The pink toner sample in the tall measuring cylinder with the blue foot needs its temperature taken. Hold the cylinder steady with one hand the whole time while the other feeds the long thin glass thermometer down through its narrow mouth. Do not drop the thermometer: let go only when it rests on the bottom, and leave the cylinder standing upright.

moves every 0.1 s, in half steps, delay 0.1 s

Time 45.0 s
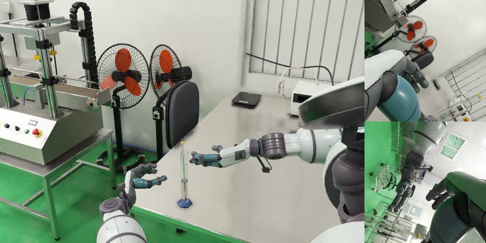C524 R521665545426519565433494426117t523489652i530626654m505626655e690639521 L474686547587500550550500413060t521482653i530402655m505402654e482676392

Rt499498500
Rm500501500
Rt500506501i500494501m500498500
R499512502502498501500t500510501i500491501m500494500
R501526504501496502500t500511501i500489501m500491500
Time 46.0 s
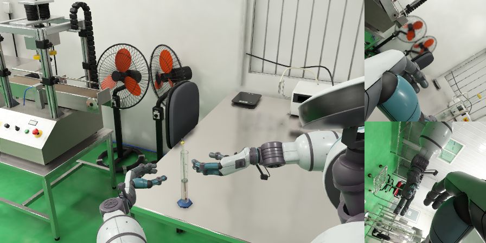C524 R521676547422514562437495422079t522509653i530607655m506610654e689646520 L474686547587500550550500413060t521482653i530402655m505402654e482676392

R495544509505494503500t500509500i500495500m500489500
R495544511507492504500t500503500i500495500m500495500
R493544511507492506500t500502500i500496500m500495500
R491542512507492506500t500499500i500499500m500499500
R490540514507492504500t500505500i500497500m500498500
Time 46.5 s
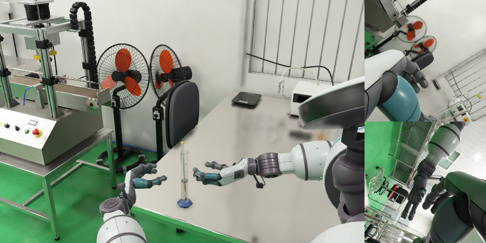C524 R519687549418507557443497418062t522517653i530598655m506600654e686652520 L474686547587500550550500413060t521482653i530402655m505402654e482676392

R488534515509492505500t500501500i500499500m500498500
R484528514509492505500t500503500i500497500
R481520516505494503500t500499500i501500500
R481514516i500501500
R482510512i500501500
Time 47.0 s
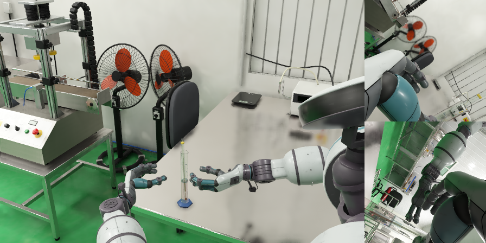C524 R514694553415500552448500415058t522519653i530597655m506598654e680656523 L474686547587500550550500413060t521482653i530402655m505402654e482676392

R485506510500500500500
R490502506
R497500503
hold
hold
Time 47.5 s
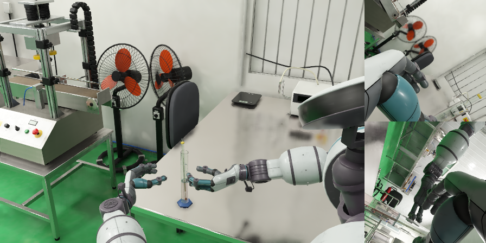C524 R512694554415500552448500415059t522518653i530597655m506598654e677657524 L474686547587500550550500413060t521482653i530402655m505402654e482676392

R478500513t500501500i500499500m500499500
R458500524t500505500i500495500m500495500
R453500529e453498529
R462500525t500505500i500495500m500495500e462494525 L498502499
R479498515t500504500i500495500m500495500e477498515
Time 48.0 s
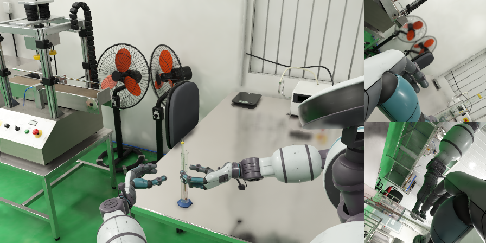C524 R503694559415500552448500415049t522523653i530592655m506593654e669657529 L474686547587500549549500413060t521482653i530402655m505402654e482676393

R493500502t500504500i500495500m500495500 L501500498
Rt500504500i500495500m500496500
R500500500t499504500i500495500m500496500
Rt499504500i500495500m500496500
Rt500504500i500495500m500496500
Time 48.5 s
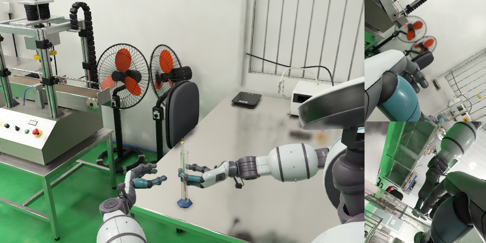C524 R503694560415500552448500415035t521529653i530584655m506585654e668657530 L474686547587500550550500413060t521482653i530402655m505402654e482676392

Rt500505500i500495500m500496500
Rt500505500i500495500m500496500
Rt500500499i500495500m500496500
Rt500499500i500500499m500496501
Ri500500499m500495500
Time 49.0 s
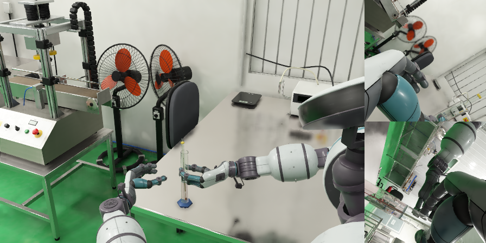C524 R503694560415500552448500415029t521531653i530579655m506579655e668657530 L474686547587500550550500413060t521482653i530402655m505402654e482676392

Rt500501500i500498500m500499500
Rt500507499i500495500m500499499
Rt501511498i500493499m500498499
Rt501513497i500492497m500497498
Rm500496498
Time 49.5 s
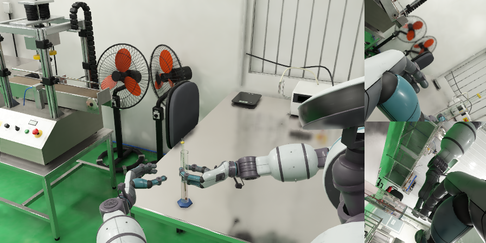C524 R503694560415500552448500415026t521532653i530578655m506578654e668657530 L474686547587500550550500413060t521482653i530402655m505402654e482676392

R501498502t501513497i499491497m500495498
R503486513
R505474528500502500500
R509470552502508501500
R512476572502512501500
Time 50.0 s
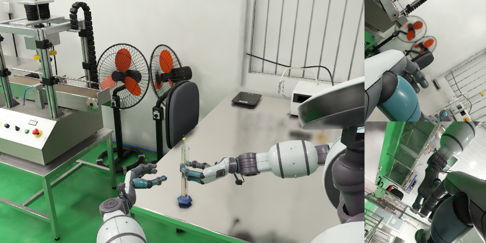C524 R504690566416500554446500416025t522533653i529578654m505578654e668654531 L474686547587500550550500413060t521482653i530402655m505402654e482676392

R515482583500514500500
R516486587500512500500
R516490587500512500500
R514490587500512500500
R516494587500512500500
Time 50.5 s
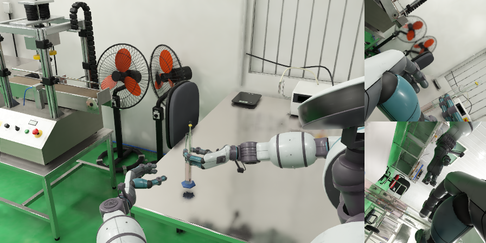C524 R508687589422500563437500422025t522533653i529578654m505578654e667651533 L474686547587500550550500413060t521482653i530402655m505402654e482676392

R516496587500510500500
R516498587500510500500
R516498587500510500500
R516498587500510500500t499513497e476496512
R516498587502510501500e472498513
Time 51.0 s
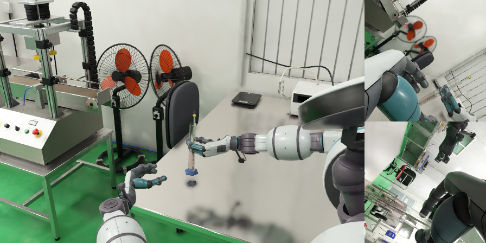C524 R512687612428500569431500428025t522533653i529578654m505578654e661650536 L474686547587500550550500413060t521482653i530402655m505402654e482676392

R516500587500512500500
R518502588500512500500
R518502588500512500500
R516504587500512500500
R516508587500512500500
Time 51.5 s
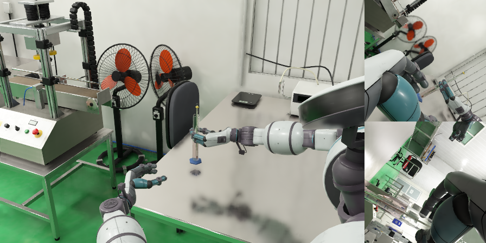C524 R517687636434500575425500434025t521533653i529578654m505578654e652652539 L474686547587500550550500413060t521482653i530402655m505402654e482676392

R516510587500514500500
R514512580500514500500
R512516572500514500500
R509520552500510500500
R506522531
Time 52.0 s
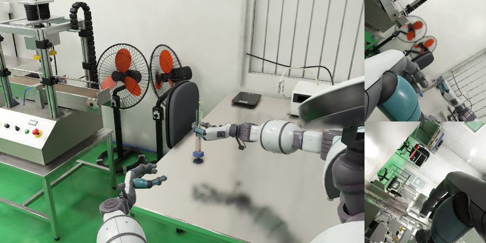C524 R520691656442499581419500442025t521533653i529578654m505578654e639657541 L474686547587500550550500413060t521482653i530402655m505402654e482676392

R503514513
hold
hold
hold
R501500498500502500500
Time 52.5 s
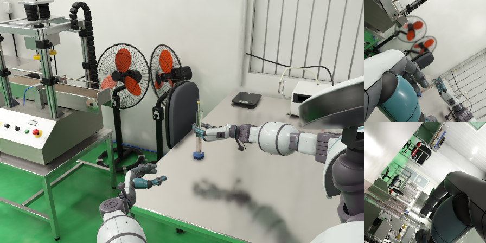C524 R520693658443500582418500443025t521533653i529578654m505578654e637658541 L474686547587500550550500413060t521482653i530402655m505402654e482676392

hold
hold
R502502501
R502504501
R500506500
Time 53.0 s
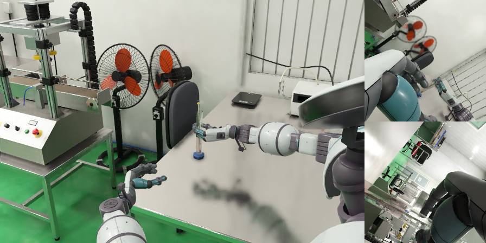C524 R521694657443500582418500443025t521533653i529578654m505578654e637659540 L474686547587500550550500413060t521482653i530402655m505402654e482676392

R498506499
R498508499
R500506500
R500498500
hold
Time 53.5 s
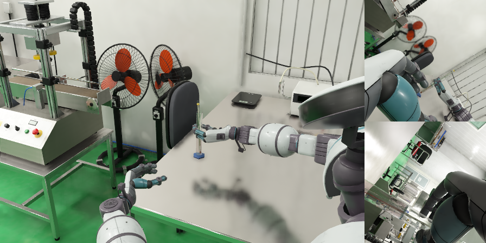C524 R521695658443499582418500443025t520533653i529578654m505578654e636659540 L474686547587500550550500413060t521482653i530402655m505402654e482676392

hold
hold
hold
hold
R500502500
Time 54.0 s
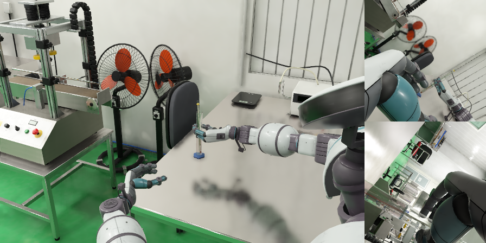C524 R521695658443500582418500443025t520533653i529578654m505578654e636659540 L474686547587500550550500413060t521482653i530402655m505402654e482676392

hold
hold
R501502498t501509498i500493498m500497499
Rt500503500i500498500m500499500
R500502500t500499500i500501500m500501500
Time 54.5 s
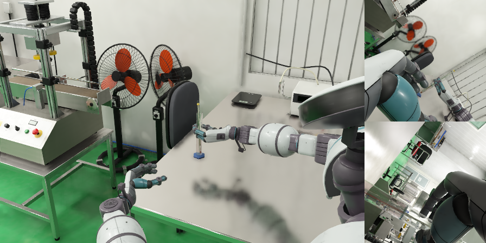C524 R521695657443499582418500443026t520532653i529578655m505578655e636659540 L474686547587500550550500413060t521482653i530402655m505402654e482676392

hold
Ri500501500m500501500
Rt501500500i500501500m500501500
Rt500498500i500503500m500503500
Rt501494500i500508500m500509500
